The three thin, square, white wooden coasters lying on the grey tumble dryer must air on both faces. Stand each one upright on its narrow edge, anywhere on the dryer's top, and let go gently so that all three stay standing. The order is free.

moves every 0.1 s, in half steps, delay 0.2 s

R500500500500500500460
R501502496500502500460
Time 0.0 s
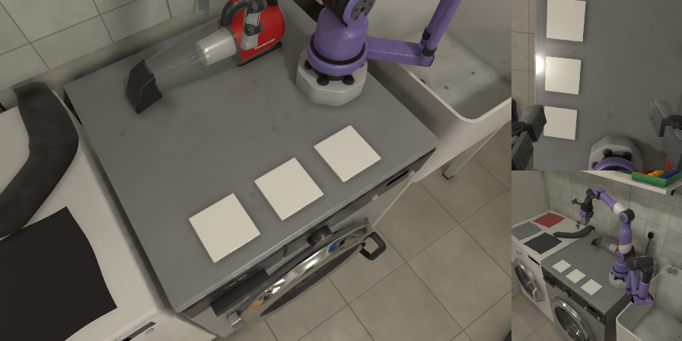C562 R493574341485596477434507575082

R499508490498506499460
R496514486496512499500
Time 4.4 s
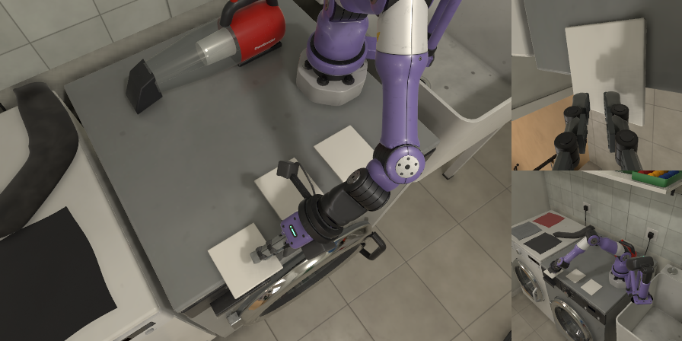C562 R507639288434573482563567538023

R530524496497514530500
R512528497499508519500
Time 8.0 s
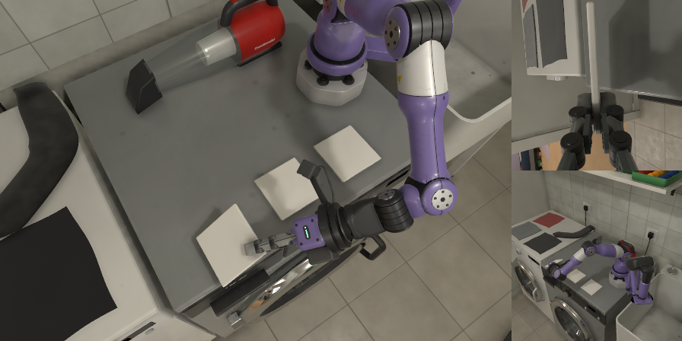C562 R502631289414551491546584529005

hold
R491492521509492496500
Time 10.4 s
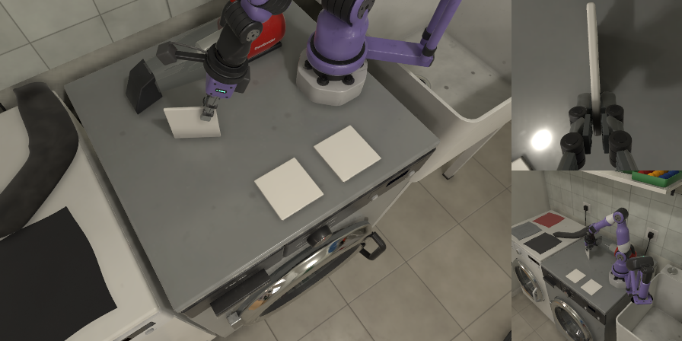C562 R479629352463593499497500600005

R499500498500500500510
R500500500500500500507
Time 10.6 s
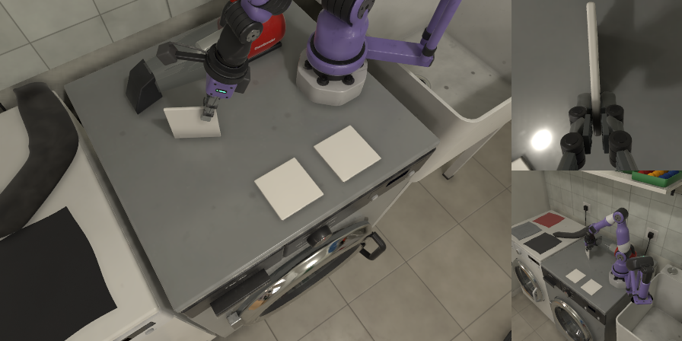C562 R479629352463593499497500600005

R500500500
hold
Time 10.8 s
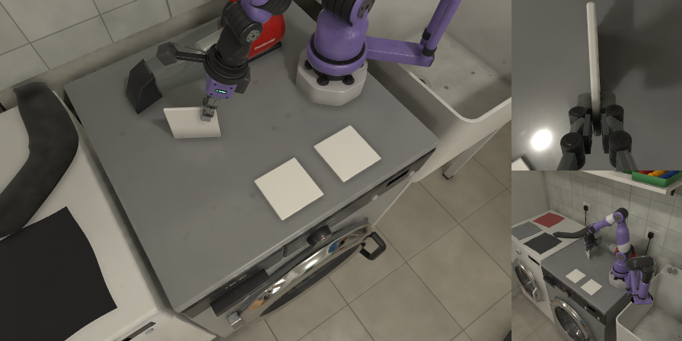C562 R479629352463593499497500600005

hold
hold
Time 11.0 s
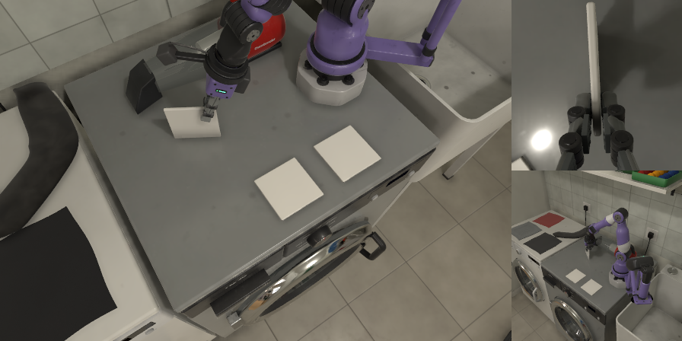C562 R479629352463593499497500600013

R504492501
R508478500
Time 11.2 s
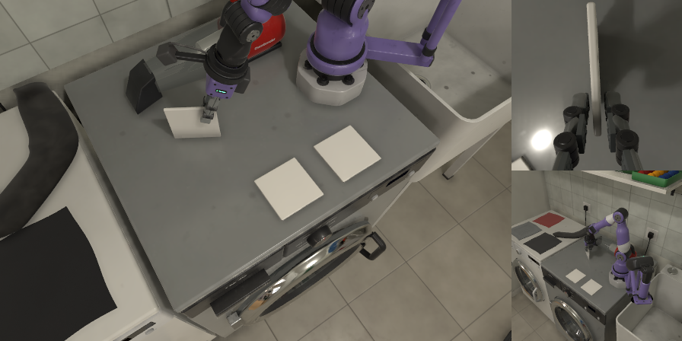C562 R479629352463593499497500600013

R515462500
R519452501
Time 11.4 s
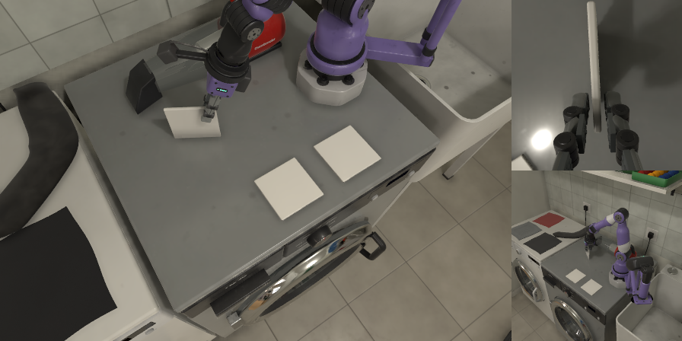C562 R480628352463593499497500600013

R530456490495510497500
R546470471486526495500
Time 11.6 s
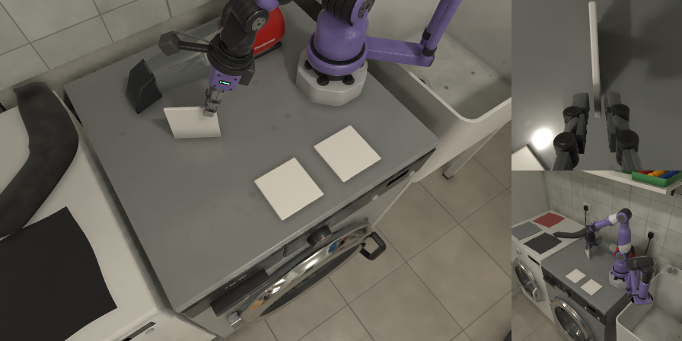C562 R482623352462593499497500600013

R557490456478538494487
R561506449473546491500
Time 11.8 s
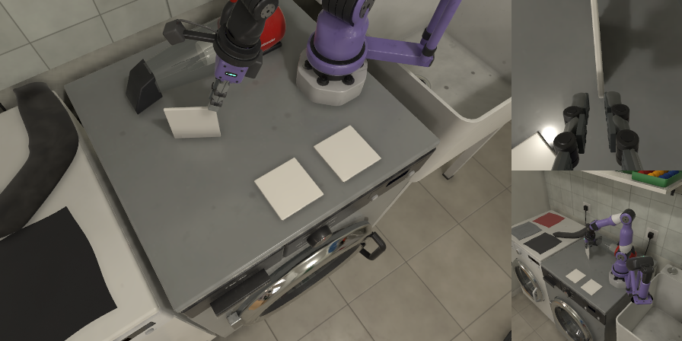C562 R484619351463593498500502600013

R560516447472550489500
R558522445472550489500
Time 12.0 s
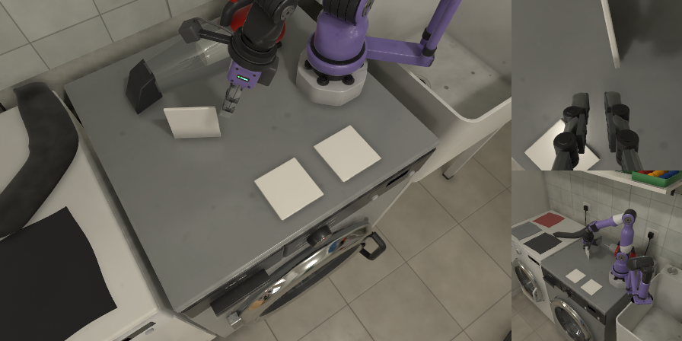C562 R492618345465593495518512598013

R558530445471548491500
R557538448471548491500
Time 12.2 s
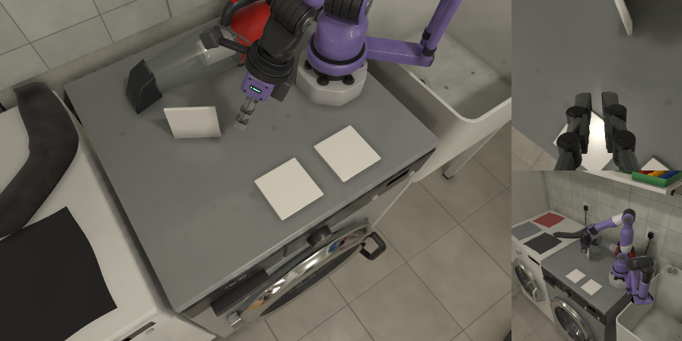C562 R498620339467594492537521591001

R551548451470548489500
R546560455470548489500
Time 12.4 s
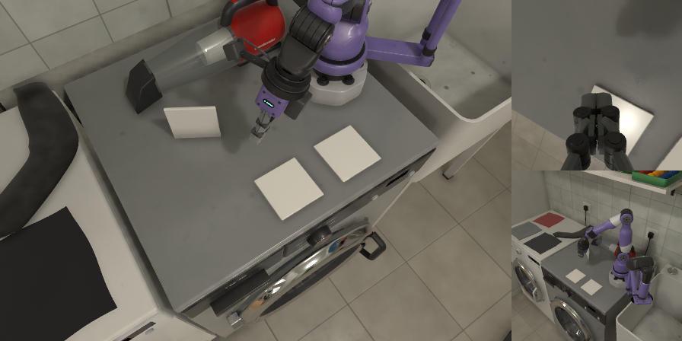C562 R504623333467594487553529580000

R536564466477538492500
R522558480486522495500
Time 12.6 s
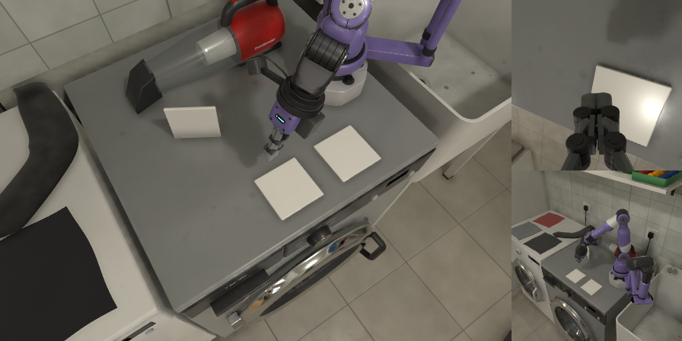C562 R510629328467593483567535565000

R510542491493510496500
R506520498495504497500
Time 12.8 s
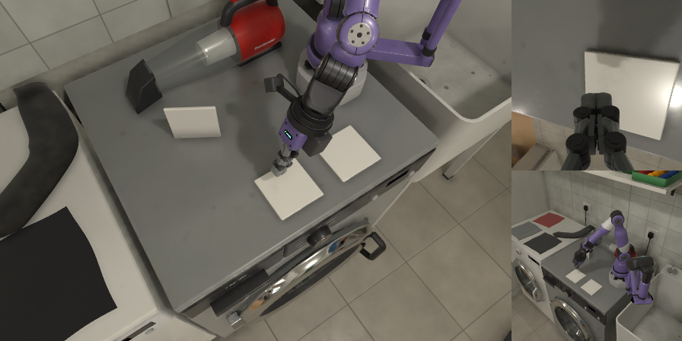C562 R513636325467592481576538553000

hold
R500500500500500500500
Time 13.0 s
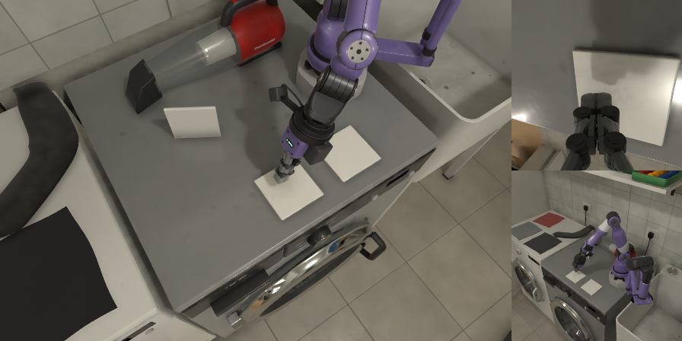C562 R514640324468592480577538550000

hold
hold
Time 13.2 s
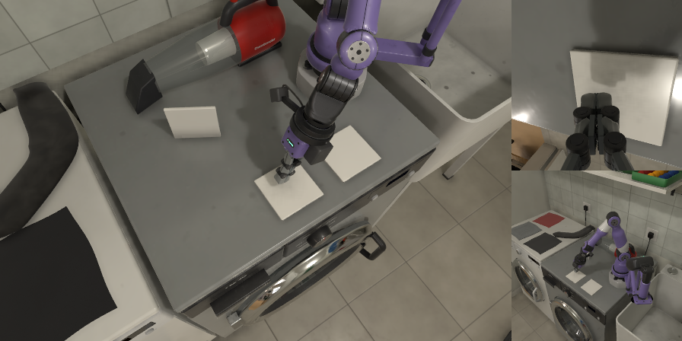C562 R514640324468592479578539550000

R500514500
R502528499
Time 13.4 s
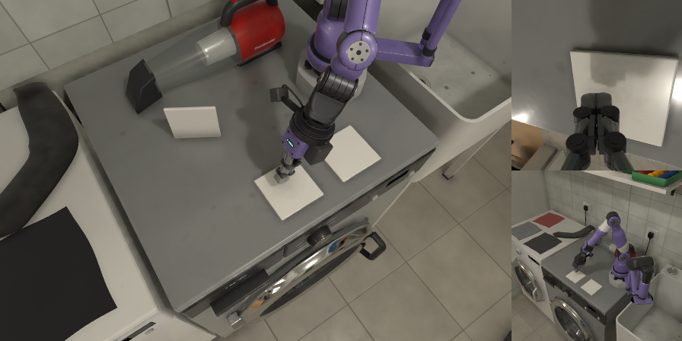C562 R514640324468592480578538550000

R502528499
R500518500
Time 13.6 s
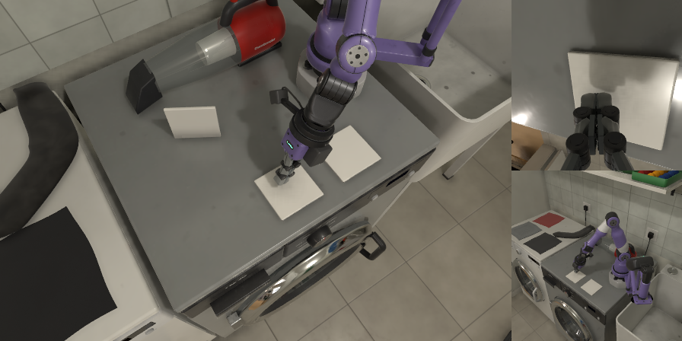C562 R514642324468592480578538550000

R500508500
hold
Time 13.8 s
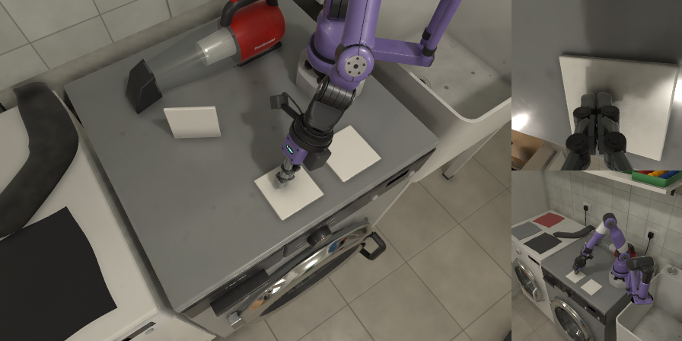C562 R514645324468592480578538550000

R500504500500498500500
hold
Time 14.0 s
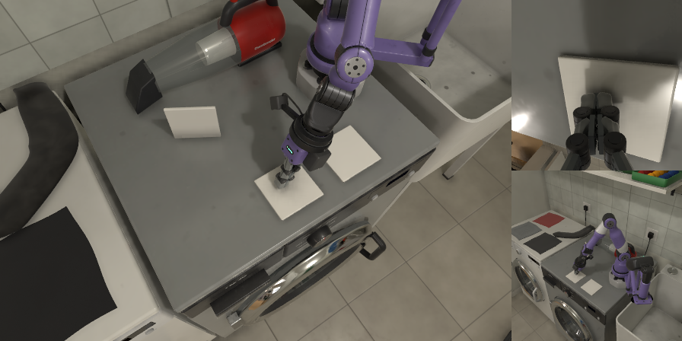C562 R514645324468592479578538550000

hold
R506504490
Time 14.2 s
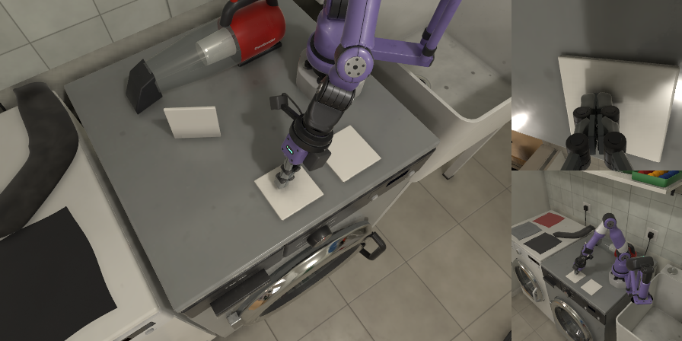C562 R514645324468592479577539550000

R513504480
R522504467
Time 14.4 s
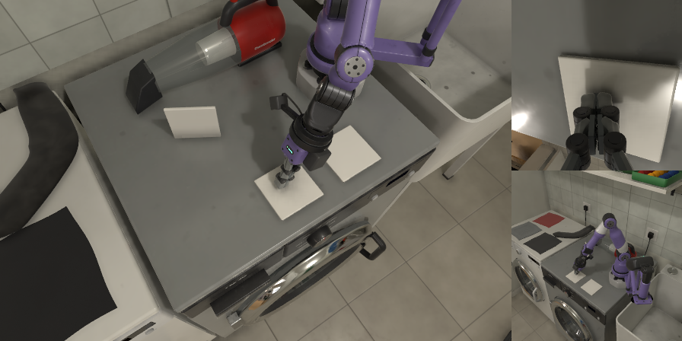C562 R514645324468592479577539550000

R530504457
R533504452
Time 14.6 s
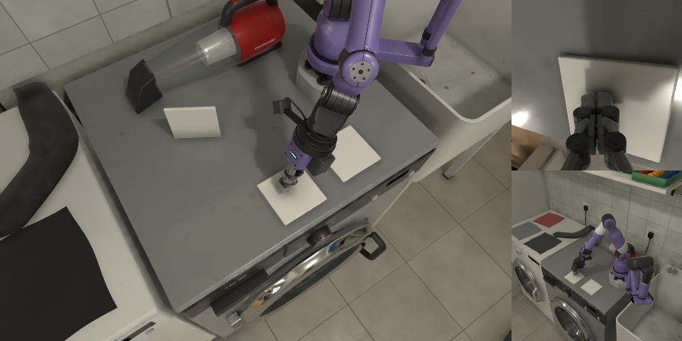C562 R516645321468592479577539551000

R533504454
R526504464
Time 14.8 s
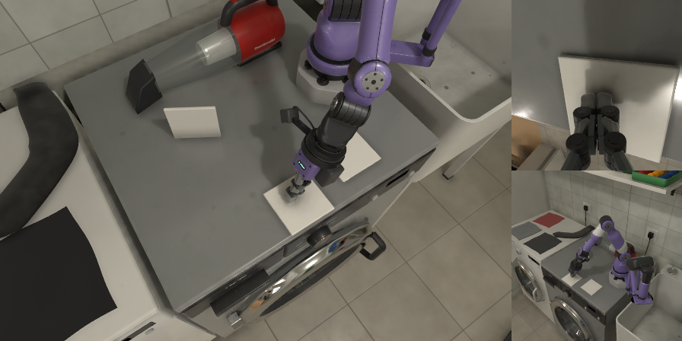C562 R519645316467592479577539550000

R517502479
R512488491499502502500
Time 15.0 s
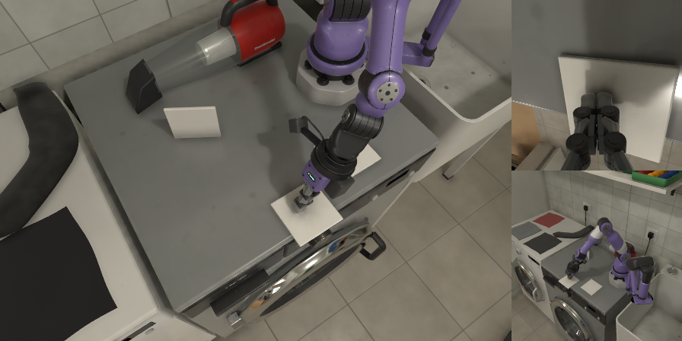C562 R522645311467592479577539551000

R515474494497504511538
R532472496495508526500
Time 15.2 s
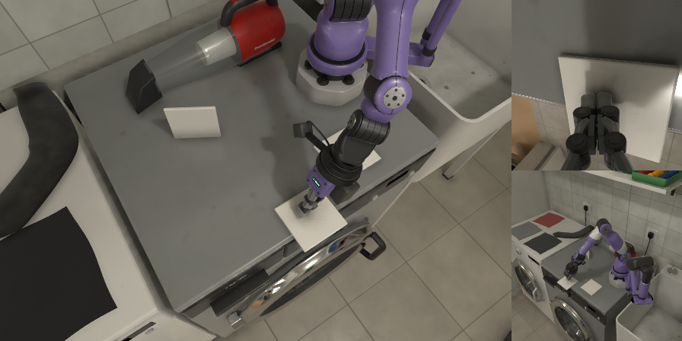C562 R524644309467592480577539550000

R552480494494514541500
R561486494492516548500
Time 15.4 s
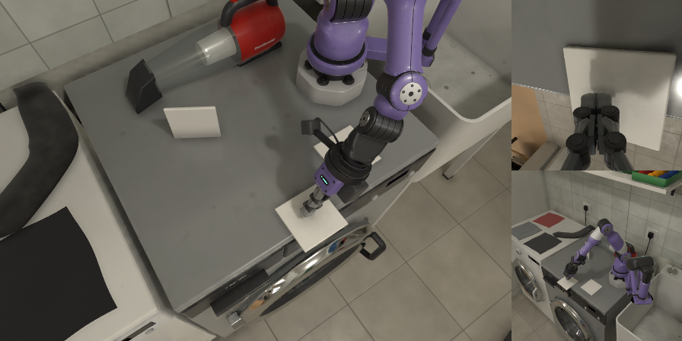C562 R526641309461590479576544548000

R562492494490516548500
R559504495490516548500
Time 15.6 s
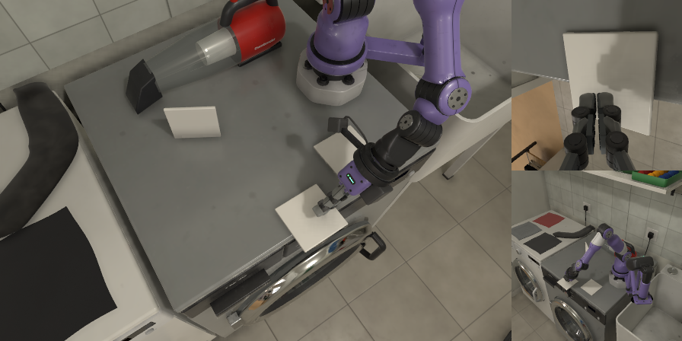C562 R532639308445581480570558543008

R550514495491514544500
R530522496494510533500
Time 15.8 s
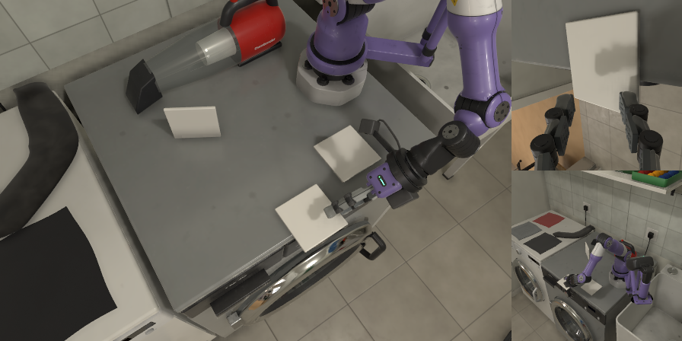C562 R539638307430569481560571537038

R510528497497506519500
R499520498498502509500
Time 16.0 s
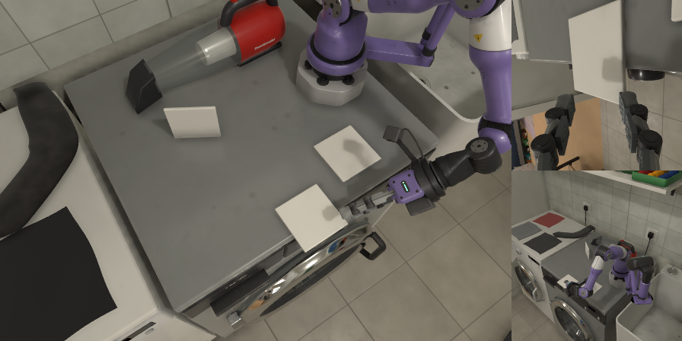C562 R544640307419557483550581532038

hold
hold
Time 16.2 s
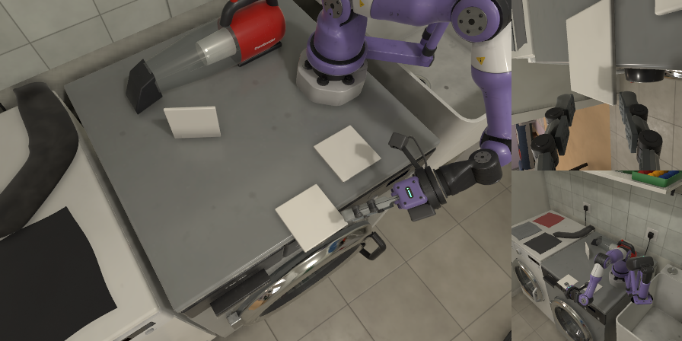C562 R544643306416551484545584530038

hold
R484510496499500498500
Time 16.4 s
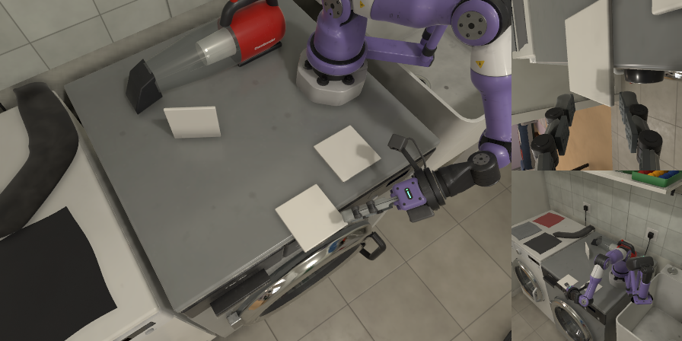C562 R544643306416551484545584530038

R469520492
R465522493
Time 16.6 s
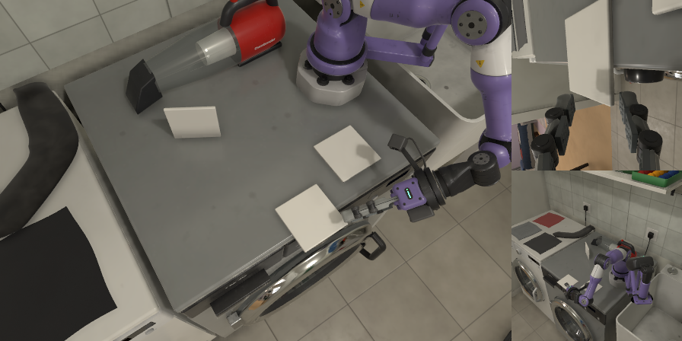C562 R544644306416551484545584530038

R469518494
R480500495
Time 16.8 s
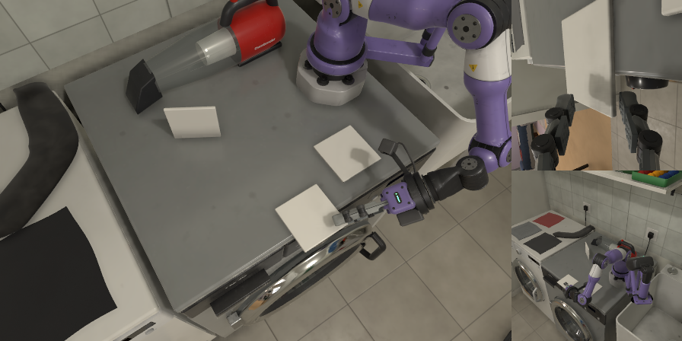C562 R540646305416552484546584530038

R489480497
R495468495
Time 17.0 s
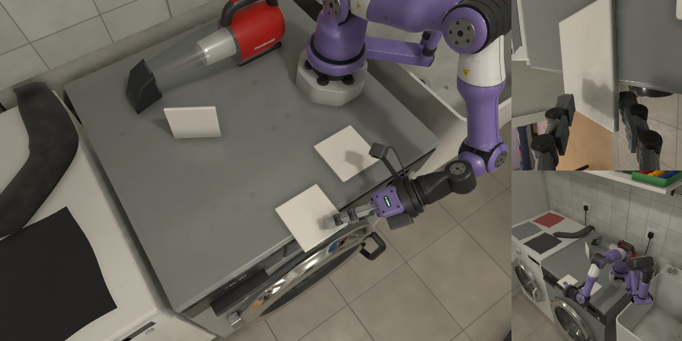C562 R537648305416552484546584530038

R495464495
R493468498
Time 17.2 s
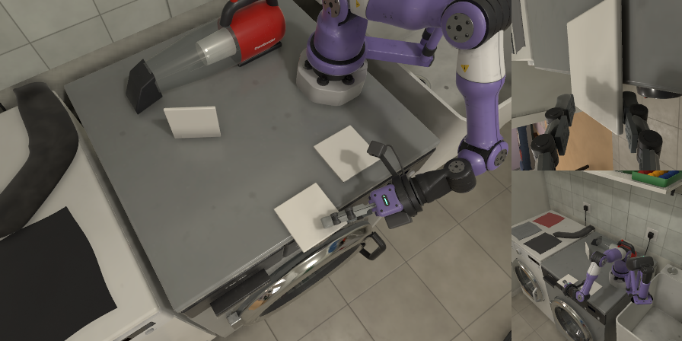C562 R536645304416552484546584530038

R493474498
R495486497
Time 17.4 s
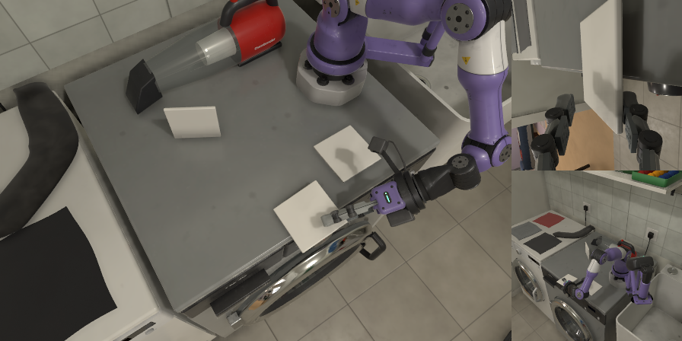C562 R535641304416552484546584530038

hold
hold
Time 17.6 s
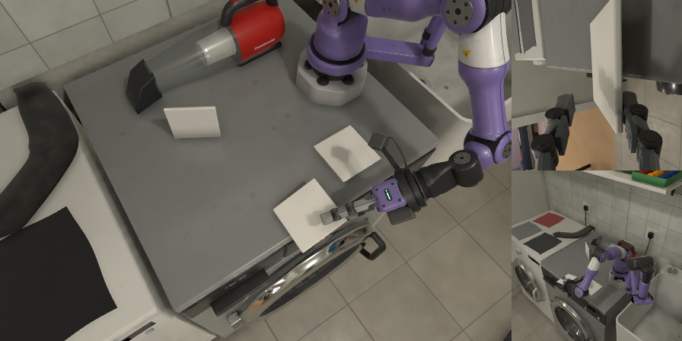C562 R534638304416552484546584530038

R500500500500500500462
hold
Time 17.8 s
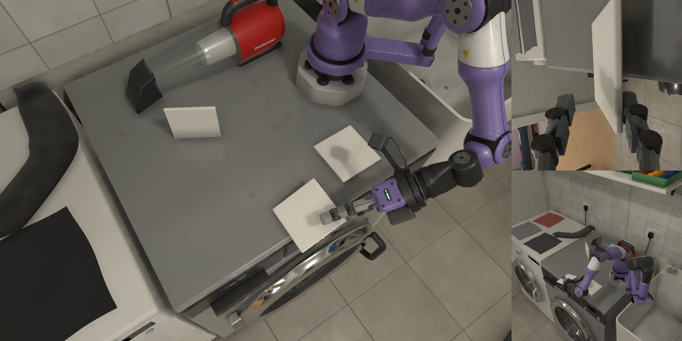C562 R534638304416552484546584530038

hold
hold
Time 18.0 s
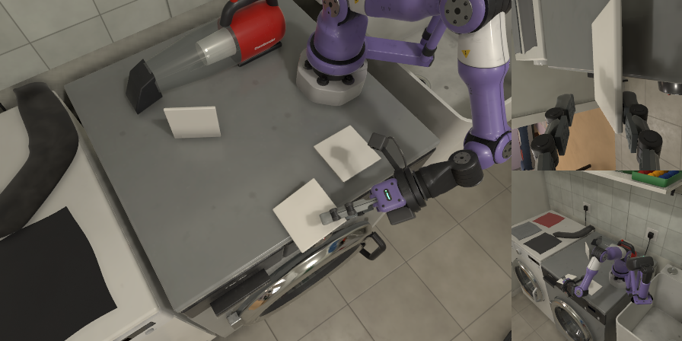C562 R534638304416552484546584530038

hold
hold
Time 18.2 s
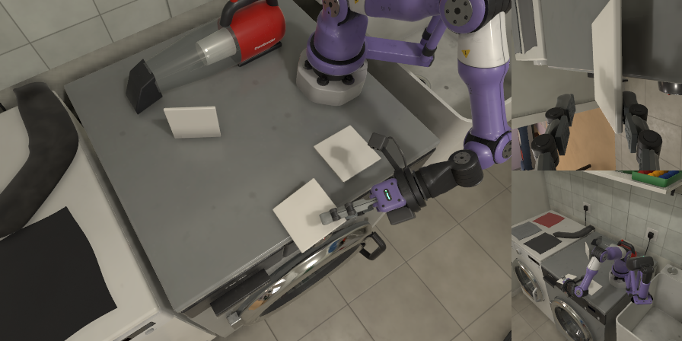C562 R534638304416552484546584530033

hold
hold
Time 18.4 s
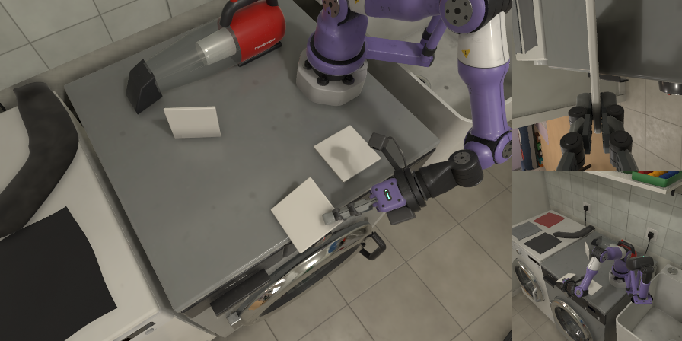C562 R534638303416552484546584530005

R500498500
R499486502
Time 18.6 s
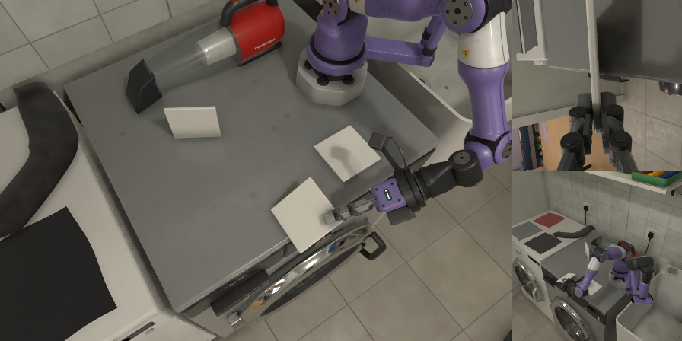C562 R534638303416552484546584530005

R496472507
R487466520
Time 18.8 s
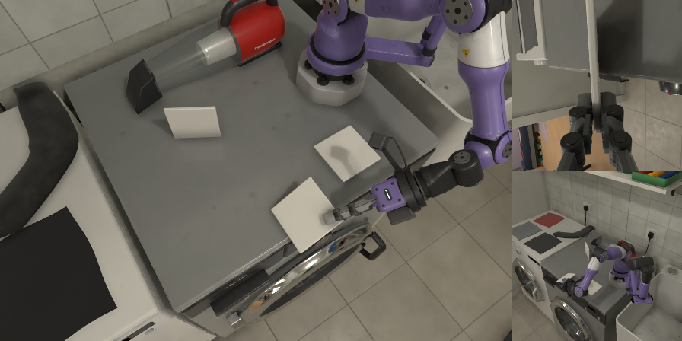C562 R534638304416552484546584530005

R479466530
R485478523
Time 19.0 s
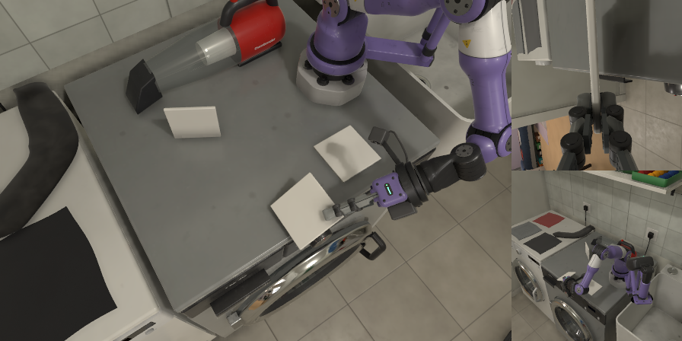C562 R533634305416552484546583530005

hold
hold
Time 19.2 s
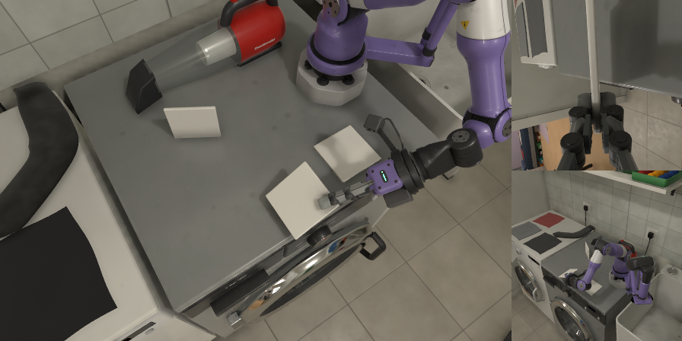C562 R532631308416552483546583530005

hold
R475490507509492496500
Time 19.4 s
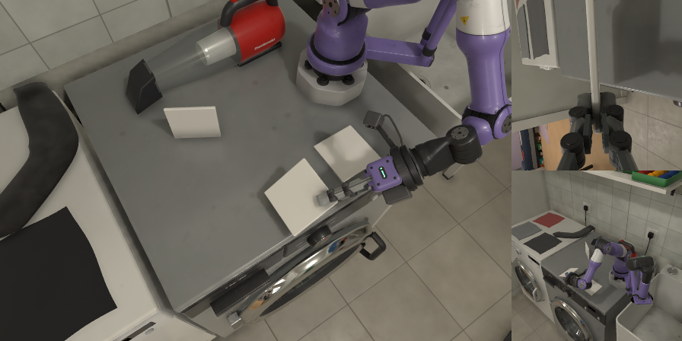C562 R531630309416552484546584530005

R446482516520480491500
R426480524529470484500
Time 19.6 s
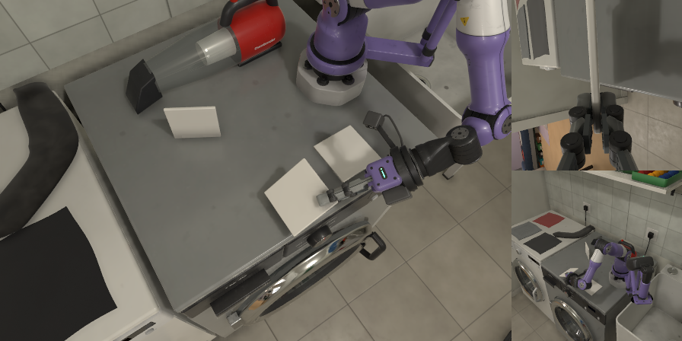C562 R530630309416553484546583531005

R416480528535464483500
R419480530535464483500
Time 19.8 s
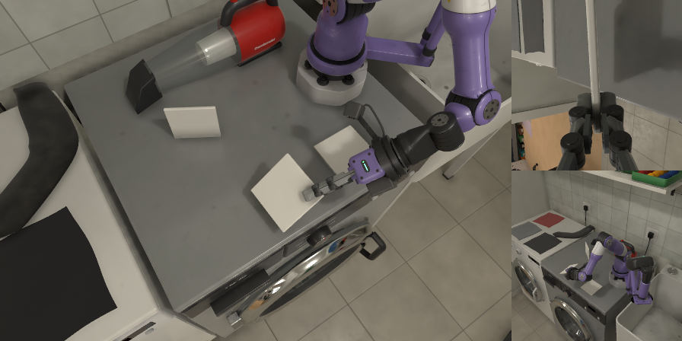C562 R523628311421558481547577543005

R425484528533466483500
R430488525531466486500
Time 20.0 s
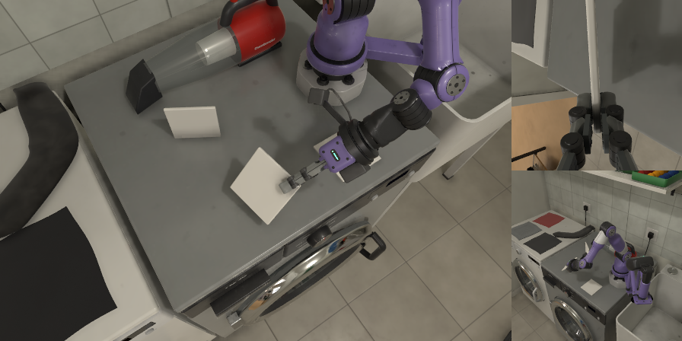C562 R514626314429567479545567559005

R436488523531468486500
R438490523531468486500
